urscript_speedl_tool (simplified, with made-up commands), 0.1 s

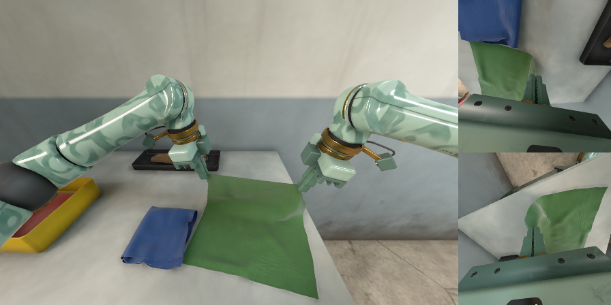R 186 270 281, -17 97 17, -17 15 -98, 1. L -71 270 328, 22 97 10, 16 -14 98, 2. Base. Head 0 32. Camera 1241, 0 52 85, 100 0 0

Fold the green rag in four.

right: speedl(in_tool([0.021, -0.026, -0.001, 0.00, 0.00, 0.00]), a=5)
right: rq_move(255)
left: speedl(in_tool([-0.022, 0.020, 0.007, 0.00, 0.00, 0.00]), a=5)
left: rq_move(245)
set_base([-0.018, 0.027, 0.00])
set_head([0.00, 0.00])
